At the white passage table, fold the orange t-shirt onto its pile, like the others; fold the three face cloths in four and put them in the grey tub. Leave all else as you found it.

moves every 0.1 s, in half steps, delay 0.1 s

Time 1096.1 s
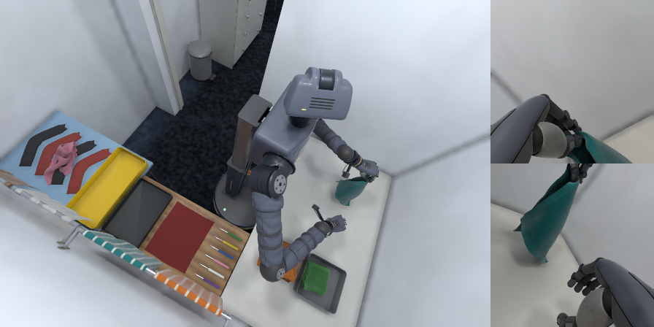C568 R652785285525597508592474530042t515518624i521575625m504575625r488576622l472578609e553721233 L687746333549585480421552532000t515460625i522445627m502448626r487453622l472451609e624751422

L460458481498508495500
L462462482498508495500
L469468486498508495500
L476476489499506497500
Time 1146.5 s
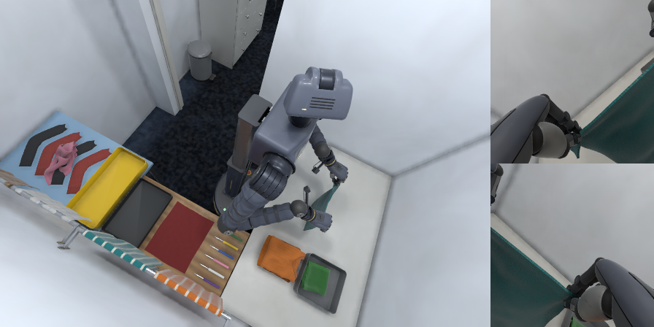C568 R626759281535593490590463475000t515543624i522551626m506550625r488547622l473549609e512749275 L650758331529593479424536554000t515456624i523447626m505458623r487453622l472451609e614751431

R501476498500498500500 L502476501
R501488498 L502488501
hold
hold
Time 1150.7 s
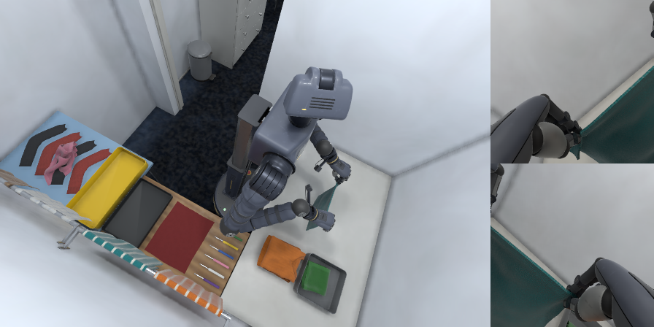C568 R626753281536593491590463476000t515543624i522551626m506550625r488547622l473549609e514749273 L651753331530593478424537553000t515456624i523447626m505458623r487453622l472451609e614752428

R508504512500502500500 L508504514500498500500e508492518
R514508520e518514515 L515508523
R518512526499502502500e522516521 L519510528502498501500
R523516530501502503500 L524512532502496501500
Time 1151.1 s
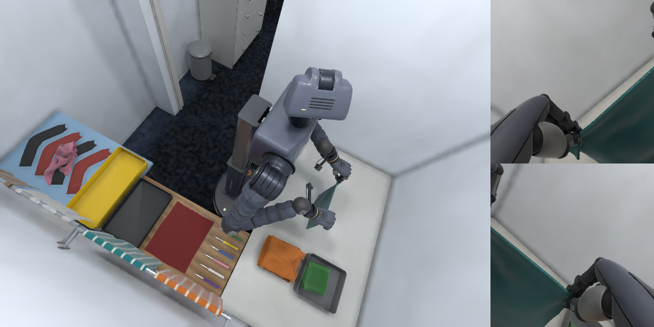C568 R627754284536593491590463475000t515543624i522551626m506550625r488547622l473549609e517751275 L652753334530593478424537553000t515456624i523447626m505458623r487453622l472451609e616750432

R528518534501504503500 L528516534501496503500
R531522526501504503500 L530522528503494503500
R532526516500504504500 L534524519503494503500
R534526495500502504500 L533524497503496503500
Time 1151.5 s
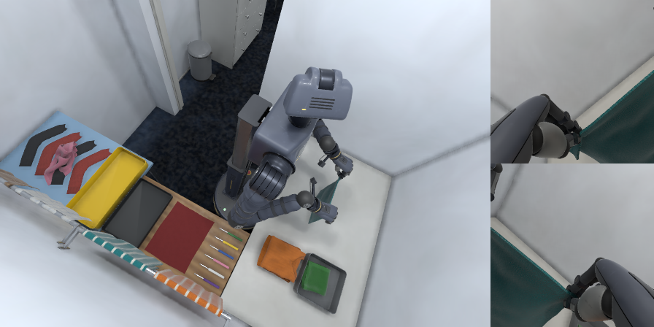C568 R633758291534594491590465473000t515543624i522551626m506550625r488547622l473549609e524755283 L658757340529594481421535551000t515456624i523447626m505458623r487453622l472451609e617746439

R534524476 L534522478503498503500
R533522468501500503500 L534518470
R534520466 L535516468501500503500
R534520470501500503500 L536520473
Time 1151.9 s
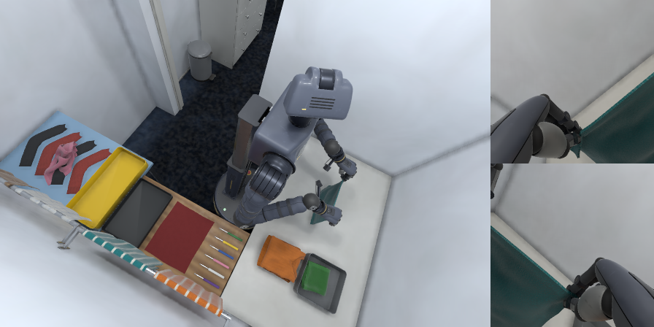C568 R640763288531595491590468472000t515543624i522551626m506550625r488547622l473549609e530756282 L665761337528595483420532550000t515456624i523447626m505458623r487453622l472451609e621747435

R536524473500502504500 L536522477501500503500e526502476
R537526475 L535524479503500503500
R536528477501502503500 L537528480
R534532478501502503500 L535530481501500503500
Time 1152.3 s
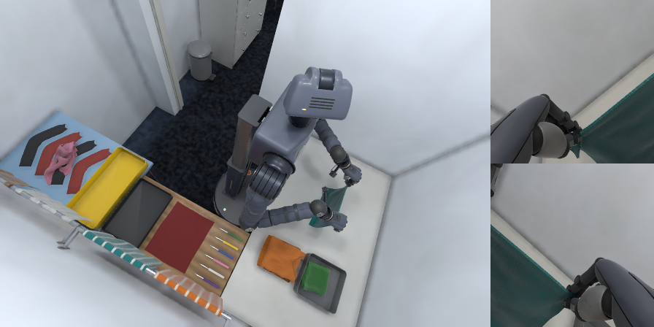C568 R648768282529595491591470472000t515543624i522551626m506550625r488547622l473549609e536756279 L672766332525595484419530550000t515456624i523447626m505458623r487453622l472451609e626748429

R534532478501504503500 L533532480501500503500
R531534479501504503500 L532532482501500503500
R533534480501502503500 L533532485501500503500
R533534480501502503500 L534534483501500503500
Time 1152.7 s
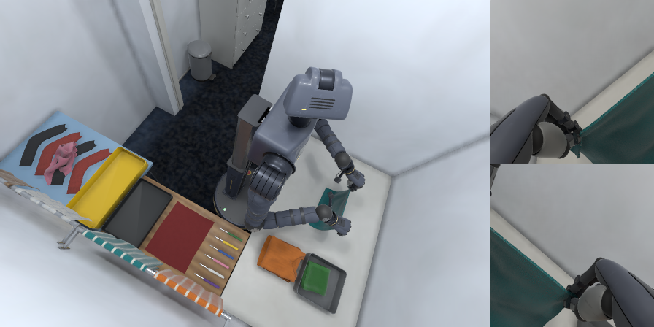C568 R655775278526596492591472469000t515543624i522551626m506550625r488547622l473549609e543756279 L680772328523596485418528551000t515456624i523447626m505458623r487453622l472451609e629749425

R533534480501502503500 L534534483
R530536481500502504500 L532534484503500503500
R532534482500502504500 L532534484505500504500
R532536482502504505500e533494491 L533534485503500503500
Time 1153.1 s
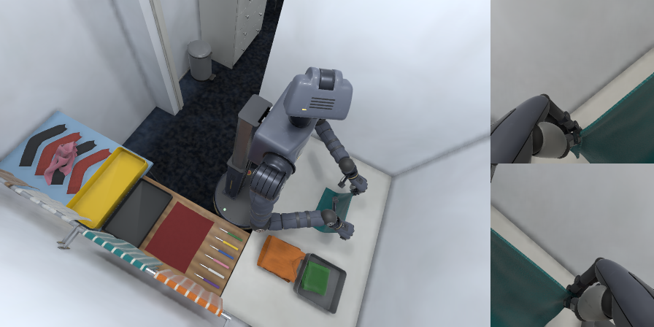C568 R662782274524597492592475468000t516543624i522552626m506550625r488547622l473549609e549755279 L687780324521597486418525551000t515456624i523447626m505458623r487453622l472451609e631749420

R532536482502504505500e533488480 L533536485502500505500
R530536483500502504500e532486476 L532536484502500505500
R530536483500502504500e534488483 L531534486503500503500
R527534484502502505500e532486482 L526532486503500503500
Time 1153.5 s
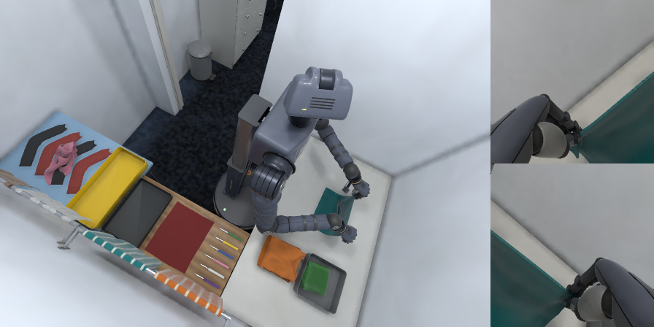C568 R669790271520598493592479466000t515543624i522552626m506551625r488547622l473549609e556753275 L693787320517598489417521552000t515456624i523447626m505458623r487453622l472451609e635749414

R524528487503502503500e529484479 L523528489503500503500
R517522489501502503500e520488486 L517522494501500503500
R509516493 L512516496
R505508498 L507510498
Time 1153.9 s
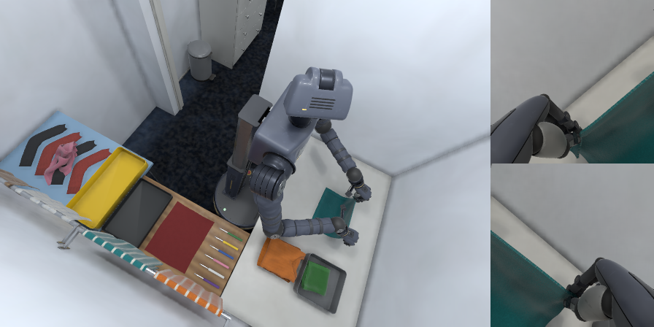C568 R674796268517598494592482465000t515543624i522552626m506551625r488547622l473549609e563750272 L698793318515598490417518552000t515456624i523447626m505458623r487453622l472451609e637748409

hold
hold
hold
R495502502498502499500 L496504505501500498500
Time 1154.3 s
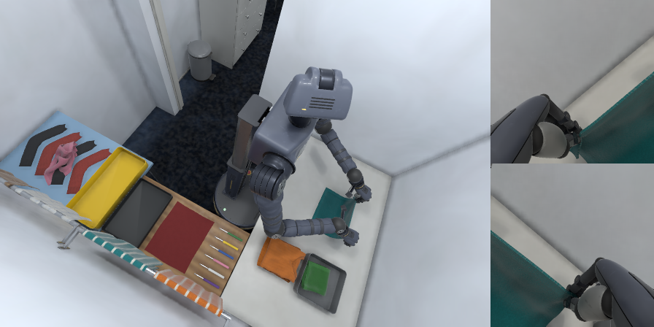C568 R674797268517598494592482465000t515543624i522552626m506551625r488547622l473549609e564750272 L699794317515598490417518552000t515456624i523447626m505458623r487453622l472451609e637748408

R487504506499502497500 L490504509499500497500
R480504514498502495500 L482506515498500495500
R474506518498502493500 L478508520496500494500
R469512521496502492500 L473514522496500494500
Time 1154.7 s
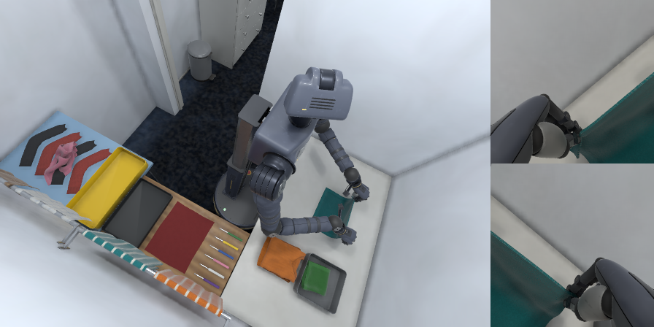C568 R671798270519598493591479464000t515543624i522552626m506551625r488547622l473549609e560751273 L697795319518598489417521552000t515456624i523447626m505458623r487453622l472451609e635749411

R466516522496502492500 L470518523496500492500
R466520522496502492500 L472522524495500492500e469506531
R466522522496502492500 L473524522495502492500
R468524522496502492500 L473526522496502492500
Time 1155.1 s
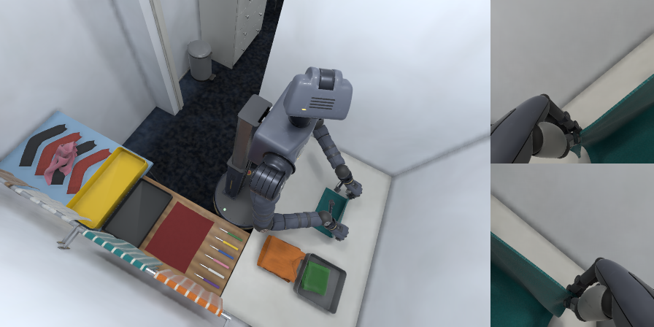C568 R664801275525596490589473463000t515543624i522552626m506551625r488547622l473549609e552755278 L691799324523596485419528551000t515456624i523447626m505458623r487453622l472451609e628751417

R469526521496502492500 L472528524496500494500
R469526521498502493500 L473528522496500494500
R469524521498502493500 L471528521496502492500
R470524519496502492500e467506526 L473528522498502493500
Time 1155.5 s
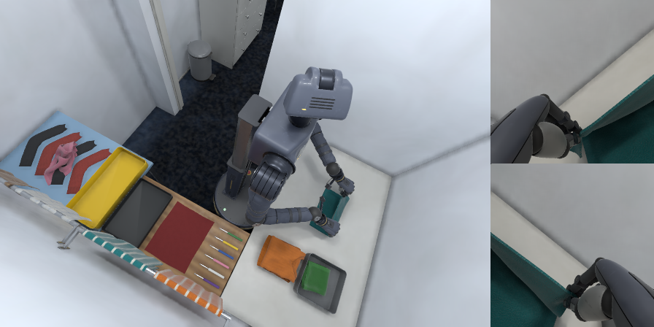C568 R658807280530594488587467463000t515543624i522552626m506551625r488547622l473549609e543757285 L684805328528594482421533551000t515456624i523447626m505458622r487453622l472451609e620752422

R470526519496502494500e470502517 L473530520498500495500
R470528519498502495500e473500509 L473532520496500494500
R470528519498502495500e476500508 L473532520496500494500
R470528517498504495500e478500507 L472532519496502494500
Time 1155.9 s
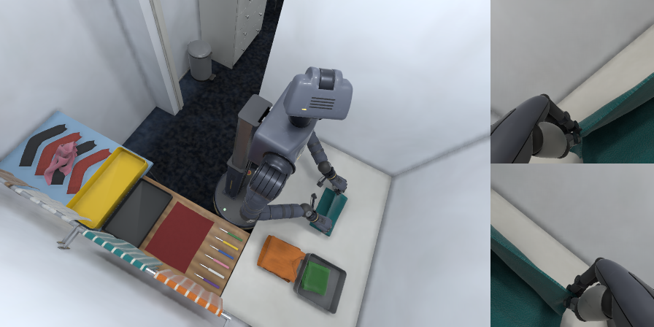C568 R651812284535593485585462462000t515543624i522552626m506551625r488547622l473549609e537758290 L679811333532592479423538551000t515456624i523447626m505458623r487453622l472451609e610754424

R470528517496504492500e481498506 L474532518496502494500
R475526514e485498501 L477530517498500495500
R478524513500500496500e489500502 L482526515500500496500
R485518507 L488520510499500497500
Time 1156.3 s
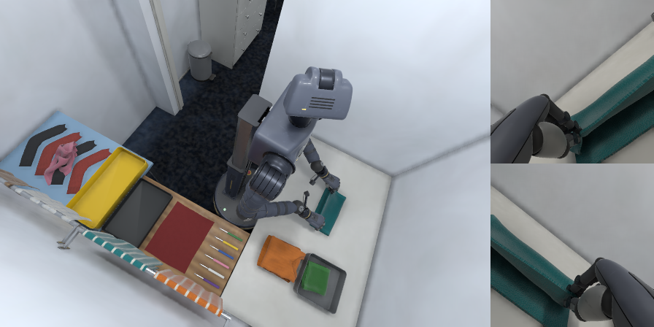C568 R646818288538591482582458462000t516543624i522552626m506551625r488547622l473549609e533758291 L673817336535591476425542550000t515456624i523447626m505458623r487453622l472451609e599755424

R490514505499500497500 L492516505
L496510505
R498502499 L499504502498500499500
hold
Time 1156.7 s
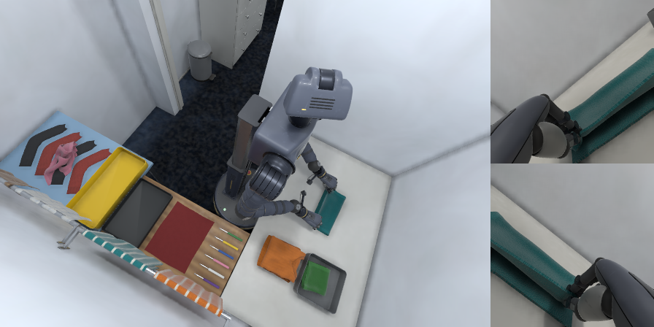C568 R644820289540590482581456462000t515543624i522552626m506551625r488547622l473549609e531758292 L671820337536590476425544550000t515456624i523447626m505458623r487453622l472451609e594755422

hold
hold
Rt507543472i496472485 Lt507459474m501507496
Rt504529483i497484492m498496496r499507501l498507501 L499500502t504472485i497518491m500497499r499492501l498493502
Rt501498497i499509500m499514500r499518501l497518502 Lt501501498i498494499m499478503r499482502l498483502
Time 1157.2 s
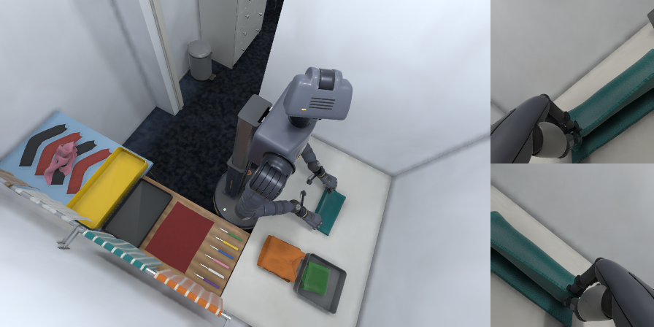C568 R644820289540590482582456462000t515543624i522552626m506551625r487548622l473549609e531758292 L671820337536590475425544550000t515456624i523447627m504458623r487453622l472451609e594755422

Rt499475500i498523500m498522500r500527500l498527500 Lt501526501i499478499m498468503r500471501l500472500
Rt499470501i495526499m499520500r500520499l501520499 Lt502533501i500479499m499475503r500481499
R500500500t499474501i497519498m499516500r501510499l502511499 Lt501531501i500480498m501479501r501491498l502489499
Rt500490500i499507499m500508500r501507499l502507499 Lt500511500i500487498m502486500r501494499l502494499
